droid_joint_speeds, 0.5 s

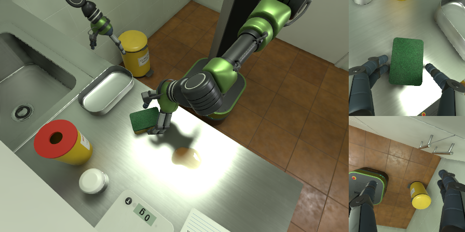R joints 26 29 55 28 -111 45, 563 -398 824, 5 -2 -100, 38 -92 3, 126, tips 0 -75 146, 12 74 147, -12 74 147. L joints -6 47 36 50 -84 41, 770 31 938, 42 -31 -85, -60 -80 0, 79, tips 0 49 146, 12 -47 147, -12 -47 147. Torso joints 693. Camera 943 226 1467, -38 -23 -90, -58 82 3

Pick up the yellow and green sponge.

[0.00, 0.00, 0.00, 0.00, 0.00, 0.00, 0.00, 0.000, 0.000, 0.000, 0.000, 0.000, 0.000, 0.000, 0.000, 0.000, 0.00, 0.00, 0.00, 0.00, 0.00, 0.00, 0.63, 0.000, -0.028, -0.005, 0.000, 0.022, -0.003, 0.000, 0.023, -0.003, 0.000]
